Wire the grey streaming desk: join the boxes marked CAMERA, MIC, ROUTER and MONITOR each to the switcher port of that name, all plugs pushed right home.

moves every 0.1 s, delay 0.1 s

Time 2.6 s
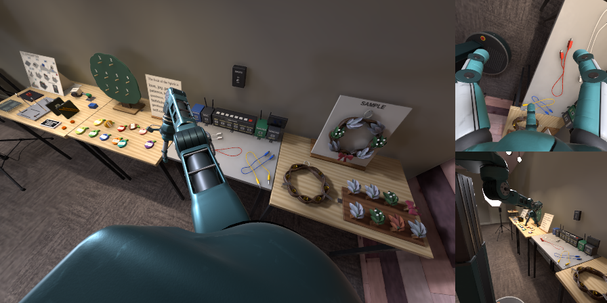C554 R440649364500600500553500585148t500416653i573542653m427542653e474587318 E532554

hold
E490504
E464512
E431524
E405533
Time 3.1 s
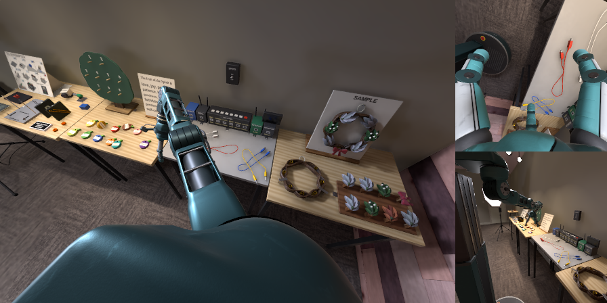C556 R431649360500600500547500588148t500416653i573542653m427542653e468586316 E528555

E397536
E411531
E442520
hold
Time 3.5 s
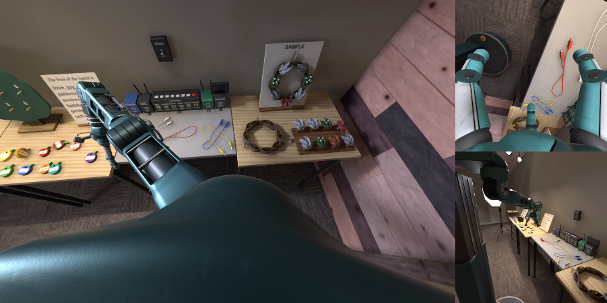C564 R386646327500600500510500600148t500416653i573542653m427542653e437584300 E505563

hold
hold
hold
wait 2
B500500501
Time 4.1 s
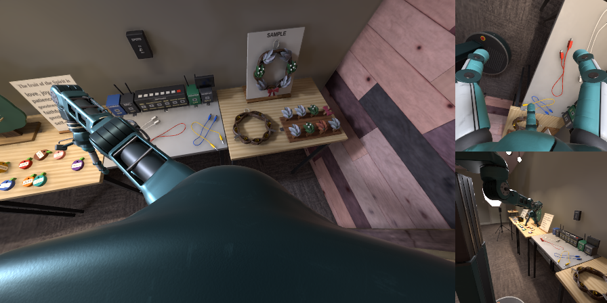C565 R380646319500600500503500600148t500416653i573542653m427542653e433584297 E501564

B500500505
B500500514
B500500525
R499500499 B500500536
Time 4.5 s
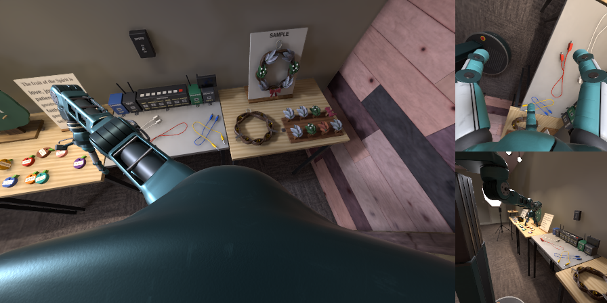C565 R380646319500600500503500600148t500416653i573542653m427542653e433584297 E501564

B500500544
B500500552
R500500499 B500500560
R500500499 B500500567
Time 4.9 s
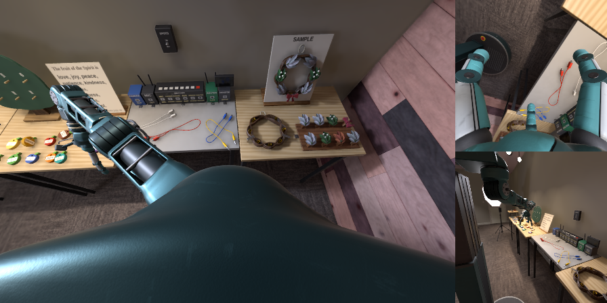C565 R380646319500600500503500600148t500416653i573542653m427542653e434583298 E501564

B500500573
R499499499 B500500577
B500500582
B500500585
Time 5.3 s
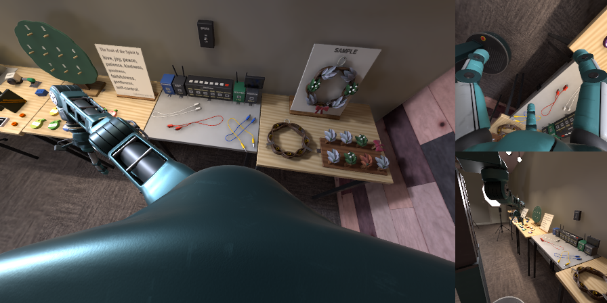C565 R380646319500600500503500600148t500416653i573542653m427542653e435584298 E501564

B500500586
B500500586
B500500585
B500500583
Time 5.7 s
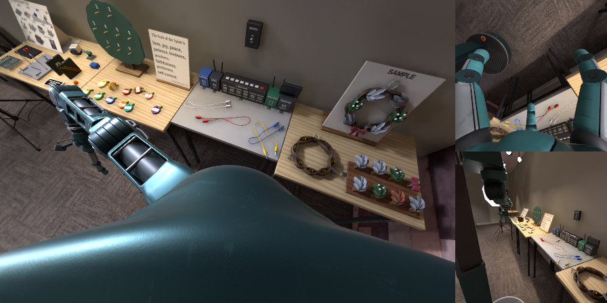C565 R380646319500600500503500600148t500416653i573542653m427542653e435583298 E501564

B500500580
B500500575
B500500569
B500500563
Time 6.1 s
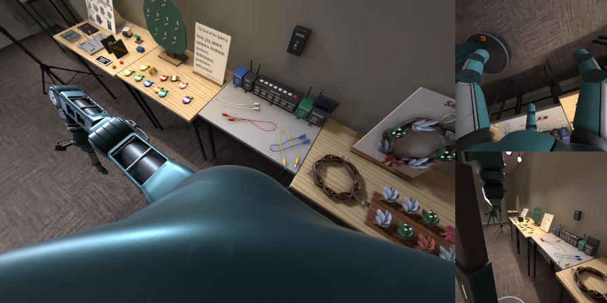C565 R380646319500600500503500600148t500416653i573542653m427542653e434583298 E501564

R501500501 B500500556
B500500547
B500500538
B500500529
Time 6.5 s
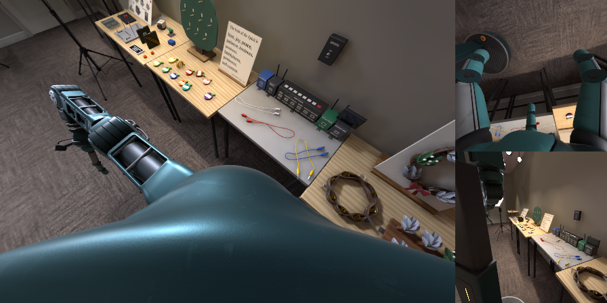C565 R380646319500600500503500600148t500416653i573542653m427542653e434583297 E501564

R501500501 B500500519
B500500509
R502500501 B504500502
B513500501
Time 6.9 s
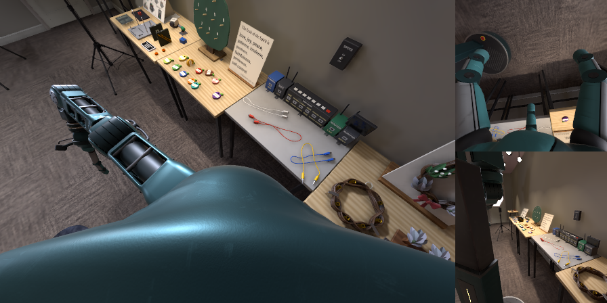C565 R380646319500600500503500600148t500416653i573542653m427542653e433583297 E501564

B526500502
B537500504
B547500505
B555500506
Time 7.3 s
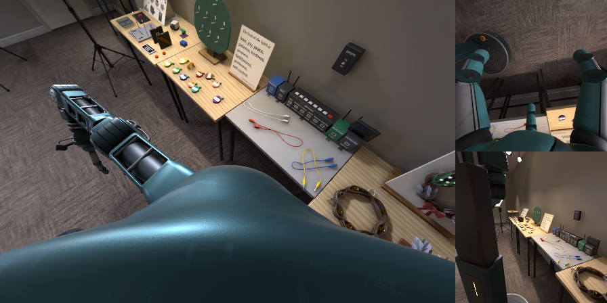C565 R380646320500600501503499600148t500416653i573542653m427542653e433584298 E501564

B562500507
B567501508
B570501509
B571501508
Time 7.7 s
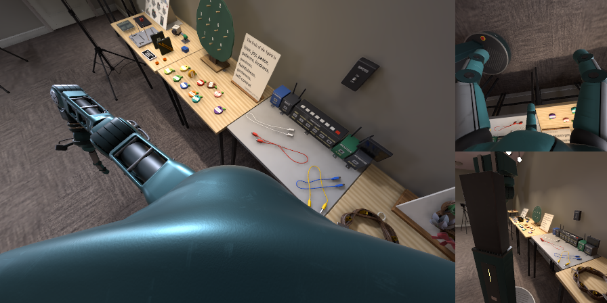C565 R380646320500600500503500600148t500416653i573542653m427542653e433584294 E501564

B569500506
B565500506
B559500506
B552500507
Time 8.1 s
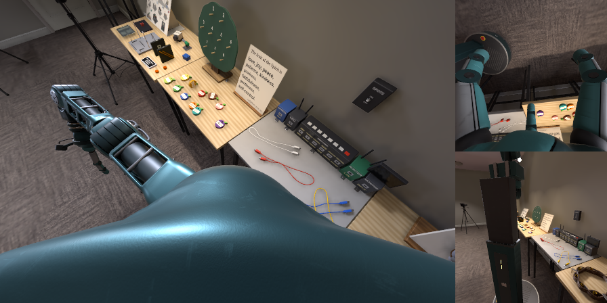C565 R380646319500600500503500600148t500416653i573542653m427542653e433584293 E501564

B543500505
B533500504
B521500503
B510500501
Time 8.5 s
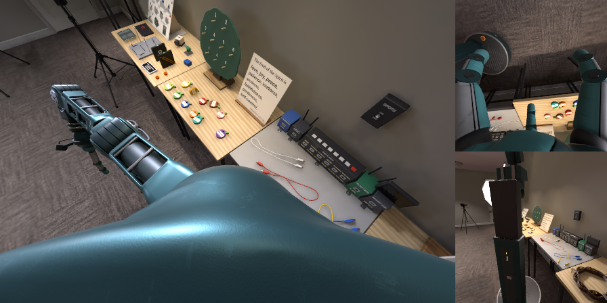C565 R380646319500600500503500600148t500416653i573542653m427542653e433584294 E501564

B502500496
B500500486
B501500475
R501500502 B503500464
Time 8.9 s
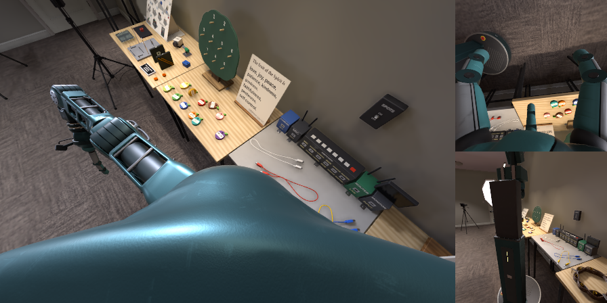C565 R380646320500600500503500600148t500416653i573542653m427542653e432584297 E501564

B504500455
R501500504 B505500446
B506500438
R501499499 B506500431
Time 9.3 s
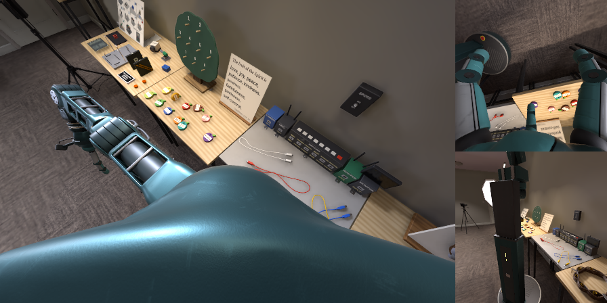C565 R380646319500600500503500600148t500416653i573542653m427542653e431584294 E501564

B506500425
R501500501 B506500421
B507500418
B507500415
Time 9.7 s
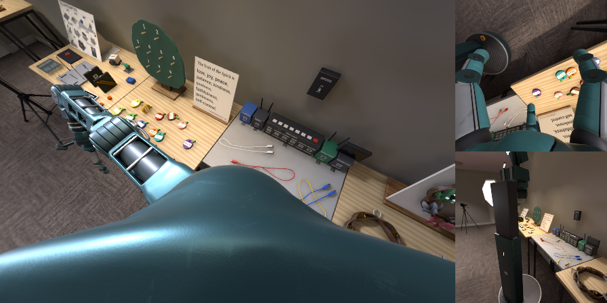C565 R380646320500600500503500600148t500416653i573542653m427542653e431583295 E501564

B507500414
B507500415
B507500418
B507500421
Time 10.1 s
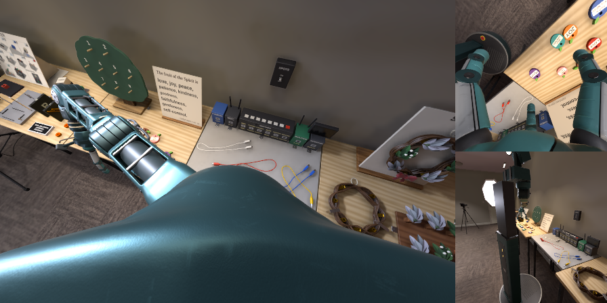C565 R380646320500600500503500600148t500416653i573542653m427542653e431583295 E501564

B507500426
B506500432
B505500439
B504500448
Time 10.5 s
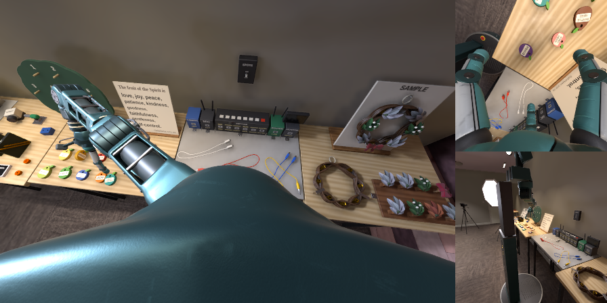C565 R380646320500600500503500600148t500416653i573542653m427542653e431583295 E501564

R500499498 B504500457
B503500467
B502500477
R499501499 B501500489
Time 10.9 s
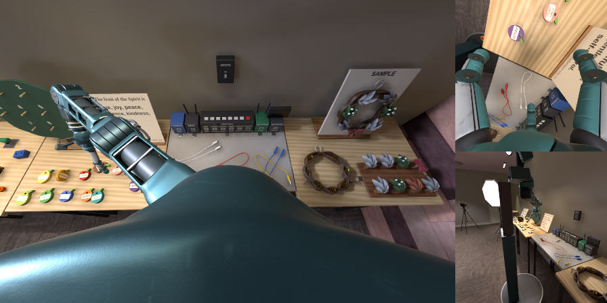C565 R380646320500600500503500600148t500416653i573542653m427542653e432584296 E501564

hold
R499500498
hold
hold
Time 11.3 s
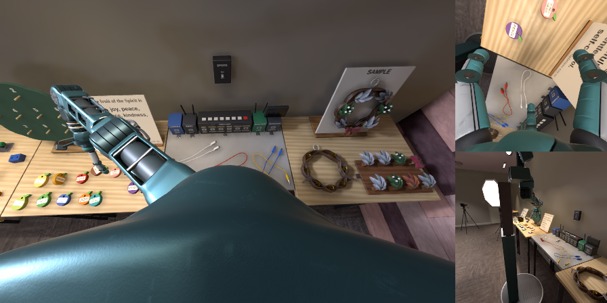C565 R380646319500600500503500600148t500416653i573542653m427542653e433584297 E501564

hold
R501501501501499500500
R501509503505494499500
R502516504508489498500
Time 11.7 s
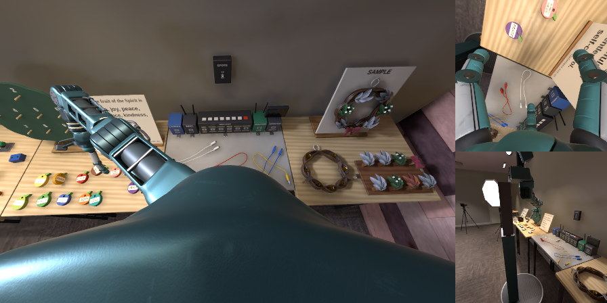C565 R380646320500600501502499600148t500416653i573542653m427542653e433584296 E501564

R501512503507491499500
R500504502503496500500
hold
hold
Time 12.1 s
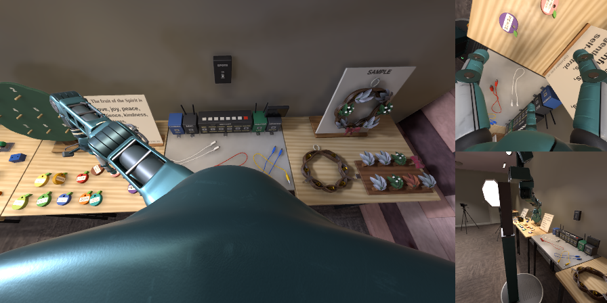C565 R381651321501600509492491599148t500416653i573542653m427542653e432585295 E501564

R501501500
hold
hold
hold
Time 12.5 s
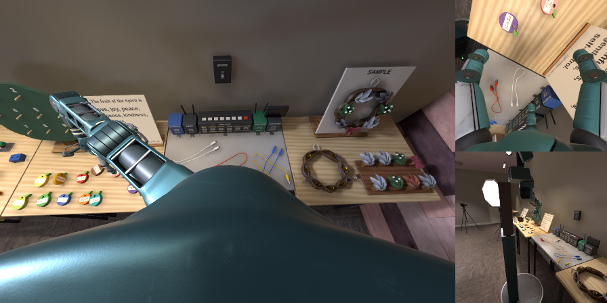C565 R381651321501600509492492599148t500416653i573542653m427542653e432584295 E501564

hold
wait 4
R509515507504494498500t500503500i498499500m502499500
R517530514508487496500t500508500i493496500m507496500
R523538517509483496500t500512500i490494500m510494500
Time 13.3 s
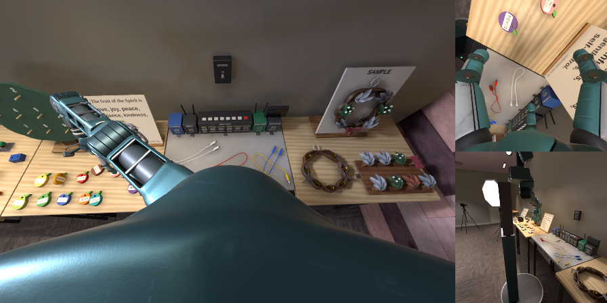C565 R382652322502599511489490599148t500416653i572542653m428542653e432585295 E501564

R522535517509483496500t500510500i490494500m510494500
R524534517508483495500t500508500i491495500m509495500
R523530517508483494500t500505500i491495500m509495500
R524528516507483494500t500505500i491495500m509495500
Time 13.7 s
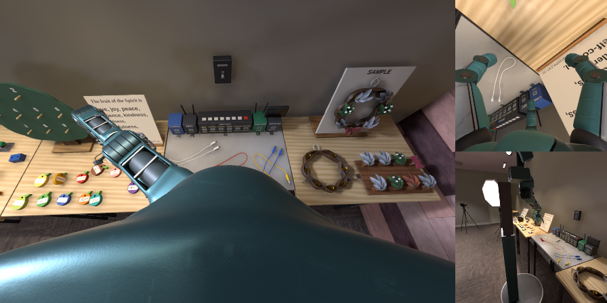C565 R391667329504597523465480591124t500429653i561535653m439535653e434593293 E501564

R525526515506483493500t500506500i491495500m509495500
R525523515505483492500t500507500i491495500m509495500
R525519515504483492500t500508500i490494500m510494500
R524516514503483492500t500508500i490494500m510494500
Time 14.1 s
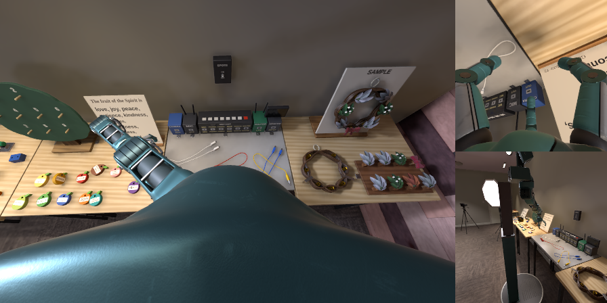C565 R401678336506594532442477578103t500437653i550529653m450529653e437599293 E501564

R523513514503483491500t500508500i490494500m510494500
R521509514503483491500t500508500i490494500m510494500
R521507513502483490500t500508500i489494500m511494500
R521506512501484490500t500509500i489494500m511494500
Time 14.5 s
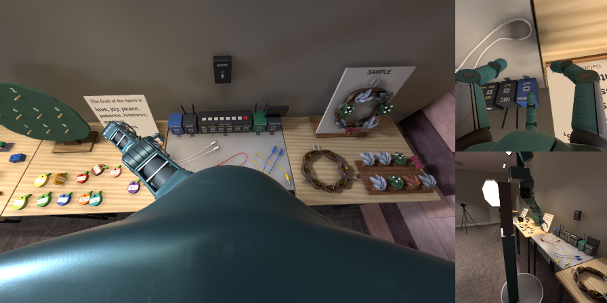C565 R411684342509592538422483560079t500446653i539522653m461522653e440604292 E501564

R521504513501484490500t500512500i489494500m511494500
R521503513500484489500t500512500i495497500m505497500
R521501513500484489500t500513500i495497500m505497500
R521500512500484489500t500513500
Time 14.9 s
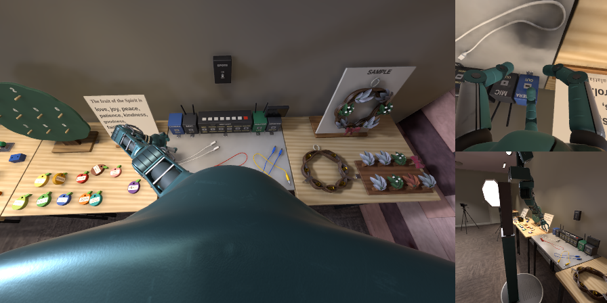C565 R420686348513590541408495540052t500459653i527516653m473516653e444609291 E501564

R523500511499485489500t500504499i493496498m507496498
R524498511498485489500t500510496i484491493m516491493
R526496510498485488500t500503499i498499499m502499499
R528495507497485487500t500509498i494496497m506496497
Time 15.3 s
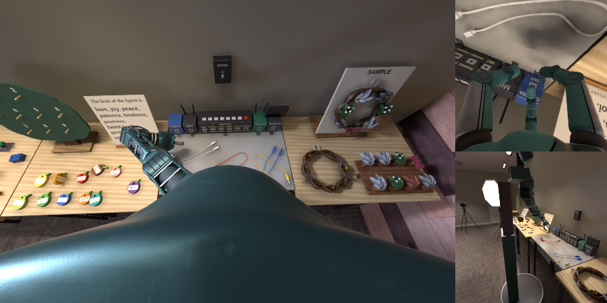C565 R429685353517589542402510519034t500470652i520511651m480511651e449616290 E501564

R528492506497486487500t500499502i508505503m492505503
R529490504497486487500
R530488503497486487500i507504503m493504503
R531487501496486486500
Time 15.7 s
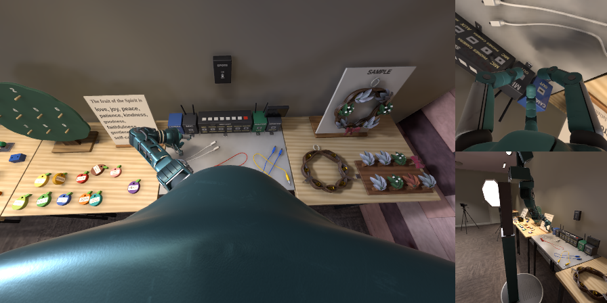C565 R441682355524587542404528497032t500474652i520512651m480512651e457625285 E501564

R532485500496487486500
R533484499496487486500
R532483499497487486500
R533482498497487486500
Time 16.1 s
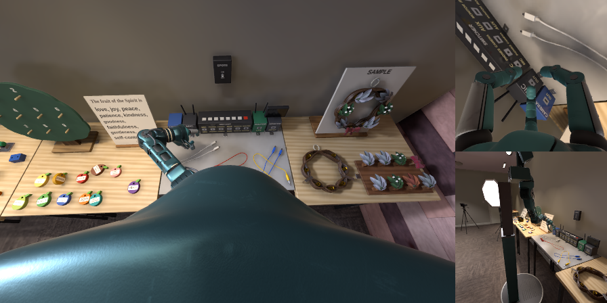C565 R454676355532584543413545477038t500473652i524514652m476514652e466633279 E501564

R533482496496487486500
R533482496496487486500
R532481496496487486500
R532481496496487485500
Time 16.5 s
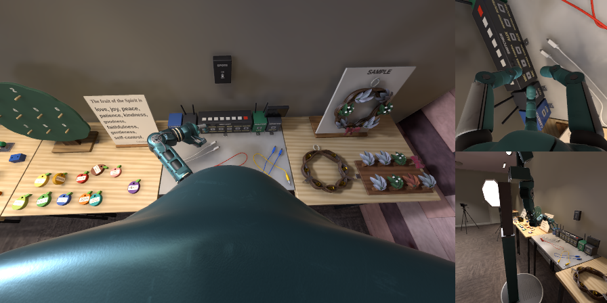C565 R468668354540580545429558459038t500473652i524514652m476514653e475639272 E501564

R530482495497488486500
R520489497498492491500
hold
hold
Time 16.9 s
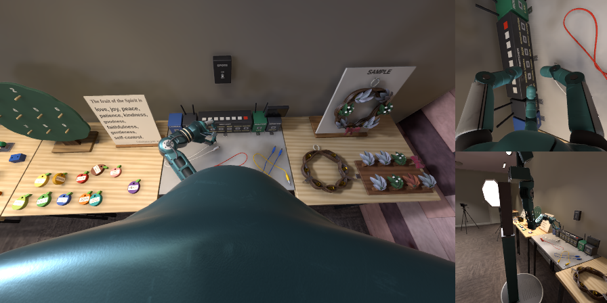C565 R479662353546575548447566447038t500473652i524514653m476514653e483643264 E501564

hold
R499500500
hold
R500503500e500503500
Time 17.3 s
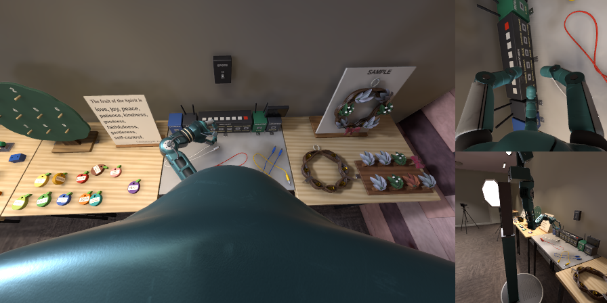C565 R480661353546574548449567446038t500473652i524514653m476514653e484643264 E501564

R500509500e500509500
R500516500e500517500
R500522500e500521500
R500527500e500522499
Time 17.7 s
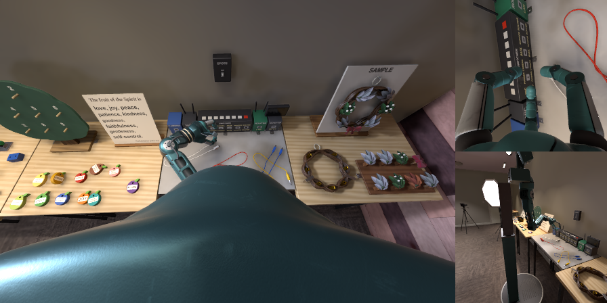C565 R479662353546574548448567446038t500473652i524514653m476514653e483644264 E501564

R500525500e500521500
R500522500e500521500
R500521500e500521500
R500521500e500521500
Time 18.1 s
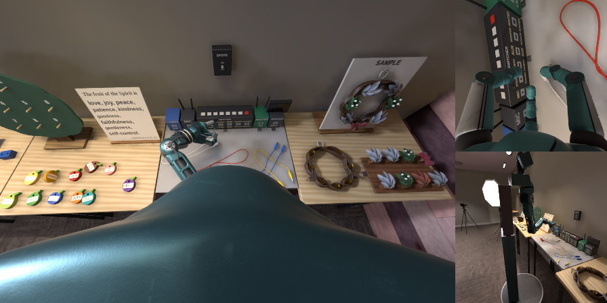C565 R480663353546574548448567446038t500473652i524514653m476514653e484643264 E501564

R500522500e500521500
R500520500e500521500
R500520500e500521500
R500521500e500521500
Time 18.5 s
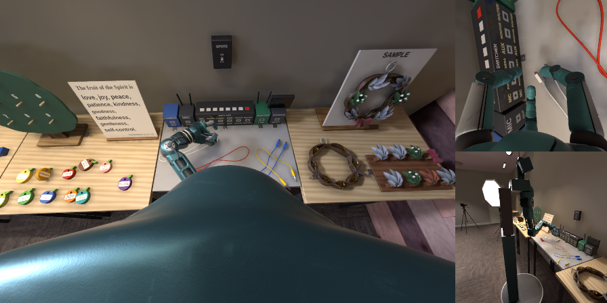C565 R480663353546574548449567446038t500473652i524514653m476514653e484643264 E501564

R500520500e500521500
R500520500e500521500
R500520500e500521500
R500520500e500521500
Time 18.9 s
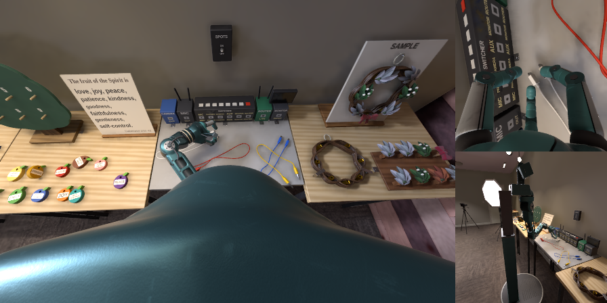C565 R480663353546574548448567446038t500473652i524514653m476514653e484643264 E501564

R500515500e499521501
R500508500e499514501
hold
hold
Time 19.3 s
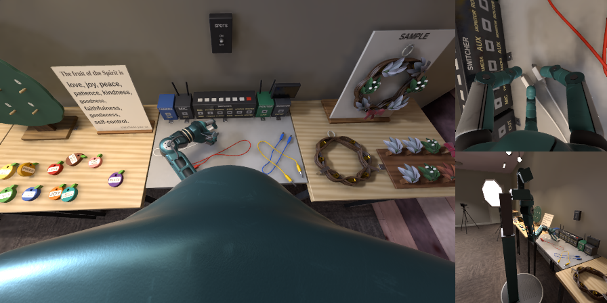C565 R480661353546574548449567446038t500473652i524514653m476514653e483643264 E501564

hold
hold
R501508500t500503500i497498500m503498500
R502516500500499500500t500505500i496497500m504497500
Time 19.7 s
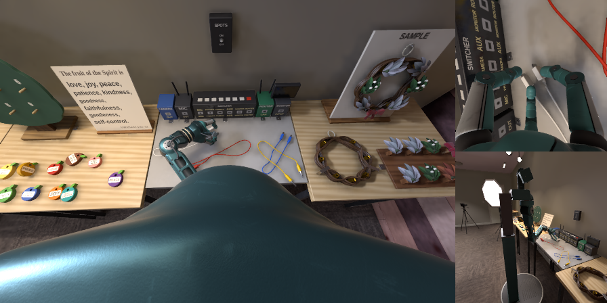C565 R479661353546574548448567446038t500473652i524514653m476514653e483643264 E501564

R503518500t500505500
R502514500t500505500i495497500m505497500
R501508500t500505500i495497500m505497500
Rt500505500
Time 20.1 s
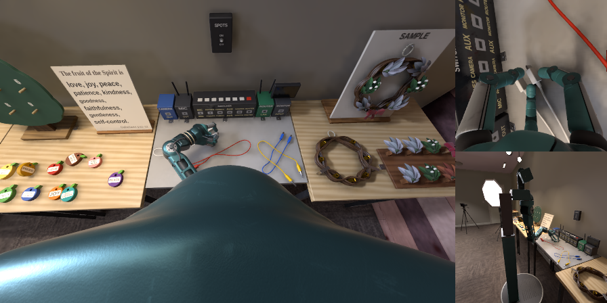C565 R480667353546574549449567446028t500478652i519511653m481511653e485644263 E501564

Rt500505500i496497500m504497500
Rt500505500i496497500m504497500
Rt500499500i495497500m505497500
Rt500499500i495497500m501500500
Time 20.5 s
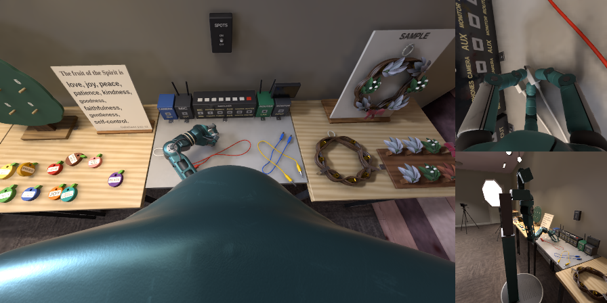C565 R480668353546574549449567446017t500483653i514508653m485508653e485644263 E501564

Rt500506498i494497497m506496497
Rt500510497i492495495m509495495
Rt500510496i491495494m511494494
Rt500509496i490494494m511493494
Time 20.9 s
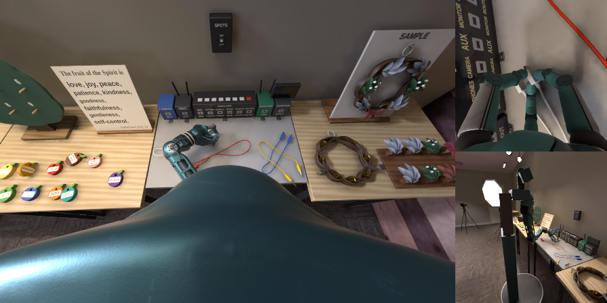C565 R480668353546574549449567446013t500485653i512507653m487508653e485644263 E501564

R499499500t500509496i488493493m511493494
R499492500t500509496i487492492m512493493
R499484500t500509496i486492491m513492492
R500479500t500506497i484491490m515492491
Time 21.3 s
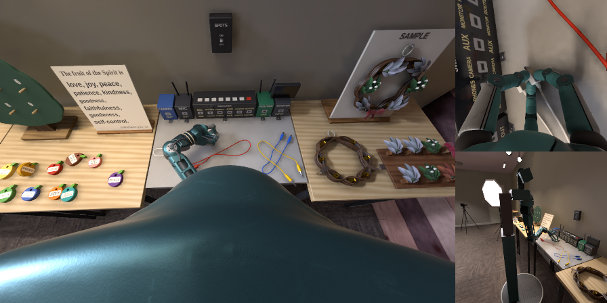C565 R480667353546574549449567446009t500490651i512507652m488507652e485644263 E501564

R500479500t500506497i483490490m516491491
R500486500t500507497i482490489m517491490
Rt500507496i481490488m518491489
Rt500508496i480489487m519490488
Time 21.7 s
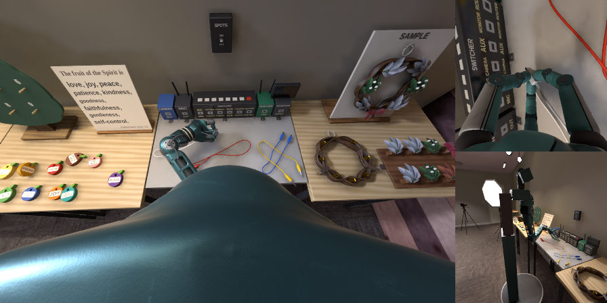C565 R480659353546574549449567446008t500490650i512507652m489507652e484643264 E501564

Rt500508495i479489486m520490487
R504499501500500498500t500509495i478488485m521489486
R521495506498499492500i476488484m522489485
R540491512496499486500t500510495i475487483m523489485
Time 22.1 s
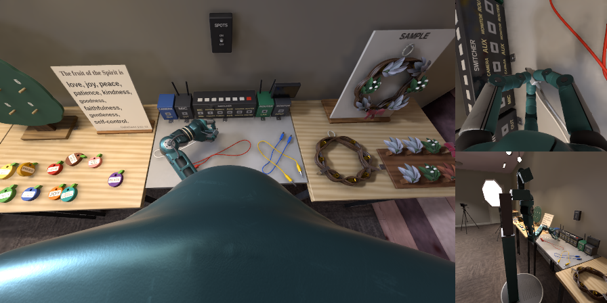C565 R481659353546574549449567446007t500491650i512507652m489506652e484643264 E501564

R551489516495499483500i474487482m524489484
R553489516495499482500t500511494i473487481m525488483
R553488516495498482500i473487480m526488482
R552488515495498482500t500512493i472486479m527488481
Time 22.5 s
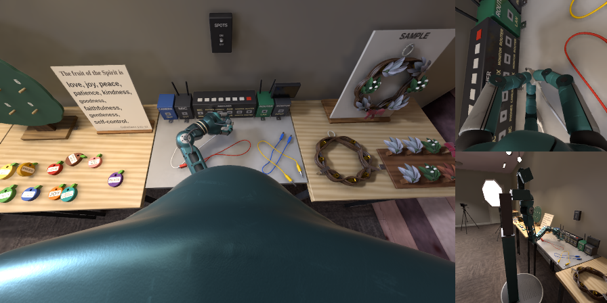C565 R502654359563564544468573440006t500492650i511507652m489506652e488644265 E501564

R552487514495498482500i471486478m528487480
R552487514494498482500t500513492i470485476m529487478
R552487513494497482500t500514492i469485476m530487478
R553488512495497482500i468485475m530487477
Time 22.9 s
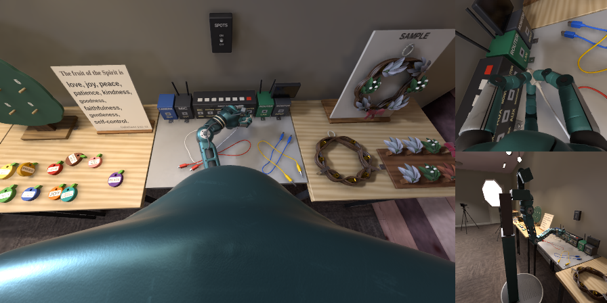C565 R524648365576550541488573432006t500492650i511507652m489506651e493644266 E501564

R553489509495496482500i468485475m530487477
R552489508494495482500t500513492i468486475m531487477
R549491506493494482500i468486474m531488477
R547492504493493483500i468486474m531488477
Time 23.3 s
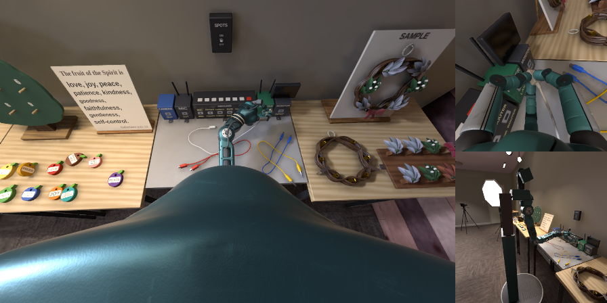C565 R546643369584533542510567426006t500492650i511507652m489506651e498644266 E501564

R542495502493491484500t500512493i468486474m531488477
R537497501493490484500i468486475m531488477
R532500500492490485500i468486475m531488477
R527502500491489486500i468486474m532488476
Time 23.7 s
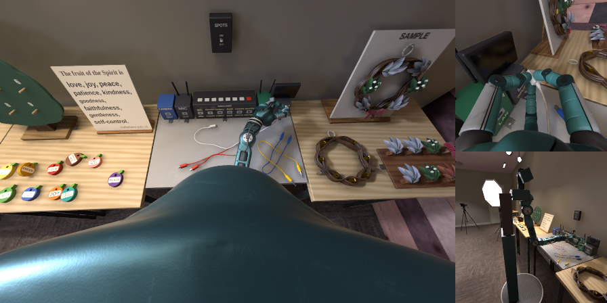C565 R563641370585518550534553422006t500492650i511507652m489506651e502644264 E501564

R520505499491488487500i467486474m532488476
R514509498490488488500i467486474m532488476
R509512499489488489500t500511494i468487475m532488476
R505515500489488490500i468487475m532488476
